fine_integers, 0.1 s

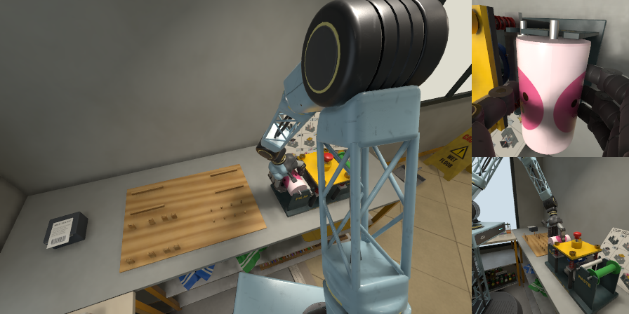R 613 64 182, 22 -43 -88, -41 78 -48, 74, tips 0 -50 176, 30 48 178, 0 48 178, -30 48 178. Base. Head 10 46. Camera 20 217 897, 69 12 -72, 17 -99 0
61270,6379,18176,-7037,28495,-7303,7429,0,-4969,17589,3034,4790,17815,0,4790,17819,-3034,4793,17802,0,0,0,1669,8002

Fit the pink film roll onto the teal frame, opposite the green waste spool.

61220,6498,17847,-7035,28482,-7300,5937,0,-3489,17393,3034,3930,17731,0,3930,17734,-3034,3937,17717,-1,0,2,1675,8001
